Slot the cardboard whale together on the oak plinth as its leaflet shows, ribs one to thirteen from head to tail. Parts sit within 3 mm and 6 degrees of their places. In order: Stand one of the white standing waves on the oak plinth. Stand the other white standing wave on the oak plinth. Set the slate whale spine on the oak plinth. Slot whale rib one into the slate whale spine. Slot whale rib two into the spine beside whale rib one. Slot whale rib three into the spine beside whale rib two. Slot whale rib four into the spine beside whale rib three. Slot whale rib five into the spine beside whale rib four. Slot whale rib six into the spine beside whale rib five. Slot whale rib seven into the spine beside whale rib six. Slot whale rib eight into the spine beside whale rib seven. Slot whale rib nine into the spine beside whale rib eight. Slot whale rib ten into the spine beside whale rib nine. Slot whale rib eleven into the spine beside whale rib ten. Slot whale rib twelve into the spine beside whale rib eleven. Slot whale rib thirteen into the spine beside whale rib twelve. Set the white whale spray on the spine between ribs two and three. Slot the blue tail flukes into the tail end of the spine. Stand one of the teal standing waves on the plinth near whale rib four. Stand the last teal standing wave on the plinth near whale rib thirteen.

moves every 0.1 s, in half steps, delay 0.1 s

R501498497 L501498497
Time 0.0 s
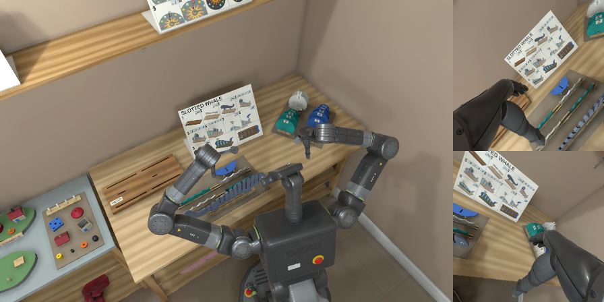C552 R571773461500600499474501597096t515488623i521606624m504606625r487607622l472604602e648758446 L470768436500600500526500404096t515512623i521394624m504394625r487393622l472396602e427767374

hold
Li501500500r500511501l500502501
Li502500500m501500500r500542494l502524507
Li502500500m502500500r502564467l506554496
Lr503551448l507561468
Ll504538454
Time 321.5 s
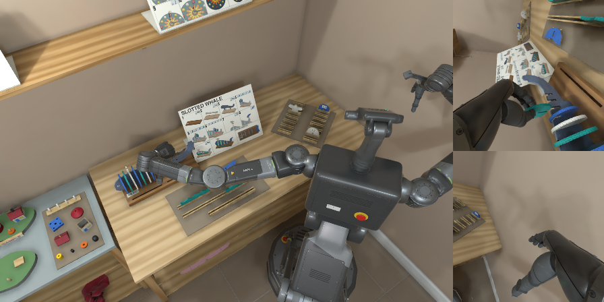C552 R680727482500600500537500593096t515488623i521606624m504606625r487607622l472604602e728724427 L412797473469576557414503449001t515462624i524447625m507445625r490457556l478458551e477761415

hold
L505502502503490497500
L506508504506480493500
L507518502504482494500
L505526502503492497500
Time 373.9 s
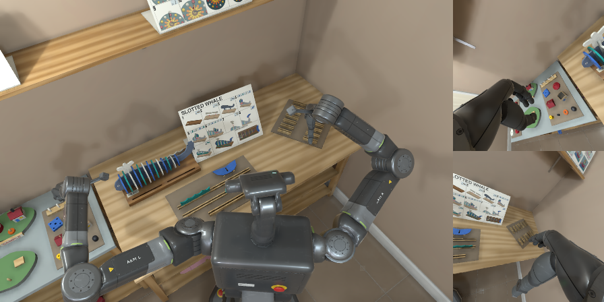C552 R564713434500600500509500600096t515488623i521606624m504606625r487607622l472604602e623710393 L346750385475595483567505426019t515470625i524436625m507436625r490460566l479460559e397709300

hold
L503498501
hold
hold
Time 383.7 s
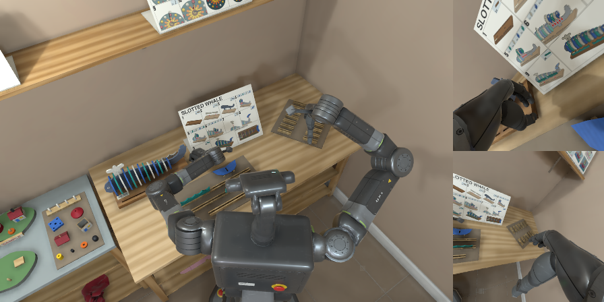C552 R564712434500600500509500600096t515488623i521606624m504606625r487607622l472604602e623710393 L449824477472596496557513419020t515470625i524436625m507435626r490460566l479460559e420774404

L552496495502504489500t500513500i500487500m500488500
L571494494502504484500t500517500i500483500m500484500
L591494493502506478500
L603494495503506475500
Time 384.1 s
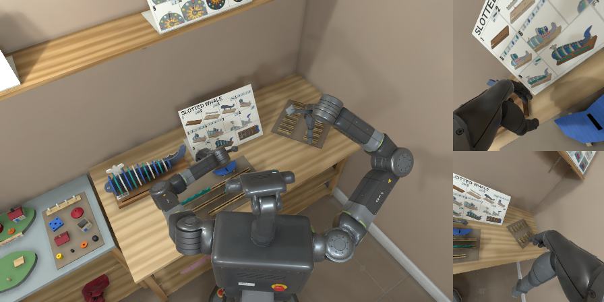C552 R564712434500600500509500600096t515488623i521606624m504606625r487607622l472604602e623710393 L462823477482598498556508417053t515487625i524419625m507419626r490460566l479460559e424777406

L609498494503508473500e544514513
L604504492503508475500e543514511
L575518495504504481500e534516504
L544534496502502489500e523518498
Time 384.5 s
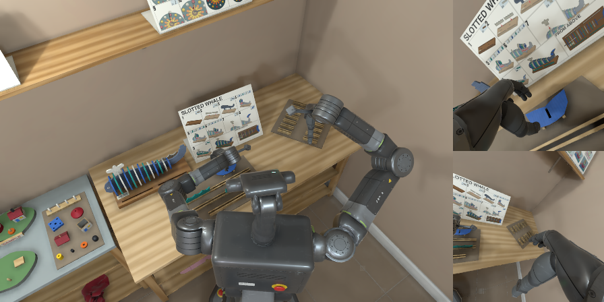C552 R564712434500600500509500600096t515488623i521606624m504606625r487607622l472604602e623710393 L483824476498600500553502415057t515489625i524417625m507417626r490460566l479460559e433780407

L516532498
L503520497
L499510496
hold
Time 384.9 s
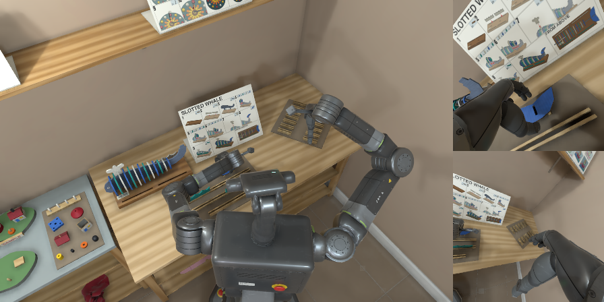C552 R564712434500600500509500600096t515488623i521606624m504606625r487607622l472604602e623710393 L485829476500600500552501415057t515489625i524417625m507417626r490460566l479460559e434782407

hold
hold
L498512501t500496500i500503500m500503500
L496526501499500498500t500493500i500505500m500506500
L497530499i500505500
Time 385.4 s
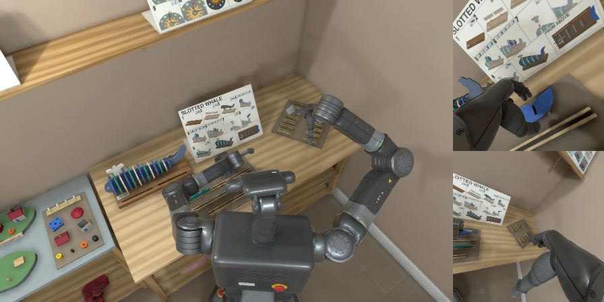C552 R564712434500600500509500600096t515488623i521606624m504606625r487607622l472604602e623710393 L485831476500600500552501415054t515487625i524419625m507419626r490460566l479460559e434783406

L497520499t500495500i500505500m500506500
L499510498t500496500i500505500m500506500
Lt500496500i500505500m500506500
Lt500501499i500505500m500501499
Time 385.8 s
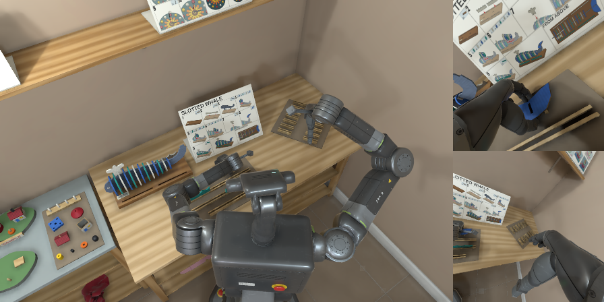C552 R564712434500600500509500600096t515488623i521606624m504606625r487607622l472604602e623710393 L484835476500600500552500415042t515482625i524425625m507426626r490460566l479460559e435784405

Lt501495499i500501500m499502499
Lt501490498i500502499m499504498r500500498l500500498
Lt501485498i500503499m500505499r500500497
Lt501487498m500506499l501500497
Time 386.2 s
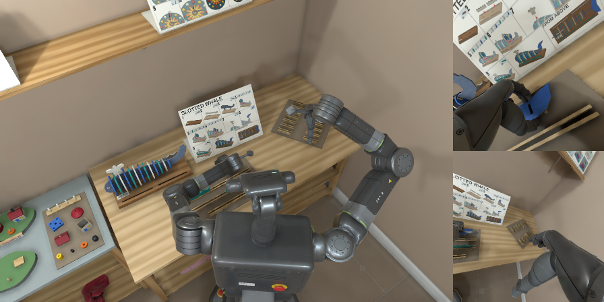C552 R564712434500600500509500600096t515488623i521606624m504606625r487607622l472604602e623710393 L484835476500600500552500415041t515482624i524426625m506426625r490460566l479460559e435784405

L499496498i499505499r500500497
L499488498r500500497l501499498
L496474500500502500500m500507498l500500498
L480446503498518505500t500489498r500500497l500500498
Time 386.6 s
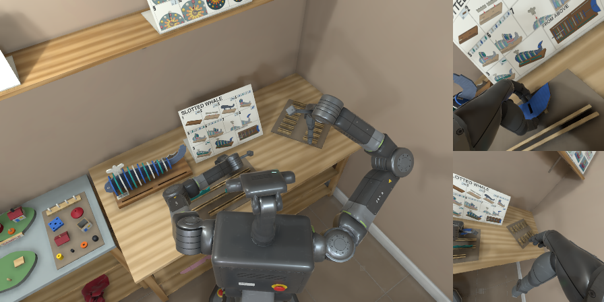C552 R564712434500600500509500600096t515488623i521606624m504606625r487607622l472604602e623710393 L484834476500600500552500415040t515481624i523425625m506426626r490460561l479460555e434783406

L459424509494536511500
L439414515493552516500r500499497l500499498
L429418516494560517500e421434496
L425424516497566520500
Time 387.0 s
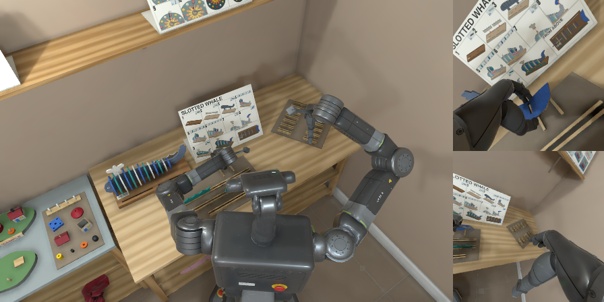C552 R564712434500600500509500600096t515488623i521606624m504606625r487607622l472604602e623710393 L478823478494600498534500406040t515481624i523426625m507427625r490460559l479460554e426777406

L424428514498566522500r500499498l500499498
L424432514500566522500
L424432514502566521500
L426436513505566519500r499498499
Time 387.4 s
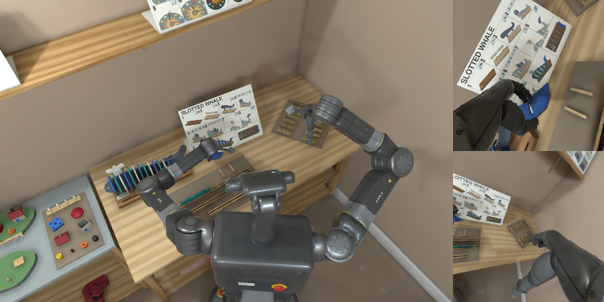C552 R564712434500600500509500600096t515488623i521606624m504606625r487607622l472604602e623710393 L460807482477597503484500401040t515481624i523426625m507427625r490459556l478458551e408762401

L425438512507564519500
L423440512510566520500
L423442512512566519500
L423452510515566516500
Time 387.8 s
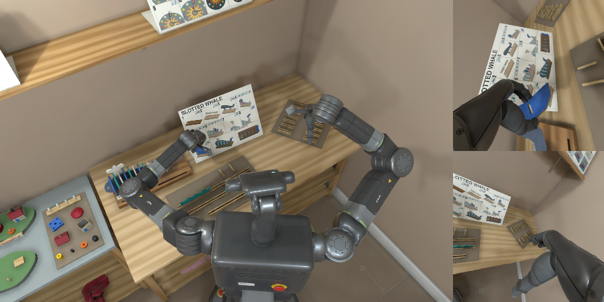C552 R563712434500600500509500600096t515488623i521606624m504606625r487607622l472604602e623710393 L445795485470593521443499418040t515481624i523426625m507427625r490457556l478458551e397754393

L423464510516562513500
L436498507512552510500
L455530506509538507500
L477542502506522504500
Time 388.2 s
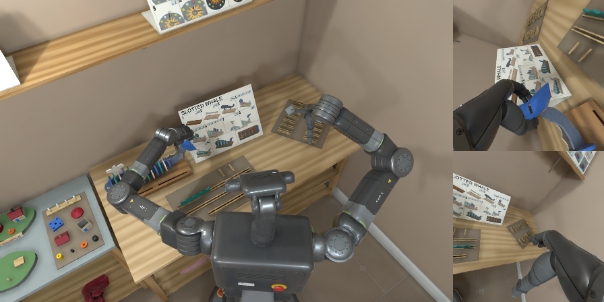C552 R563712434500600500509500600096t515488623i521606624m504606625r487607622l472604602e623710393 L431791488474588540416500446040t515481624i523426625m507427625r490457556l478458551e392752387

L492532501
L501514497
hold
hold
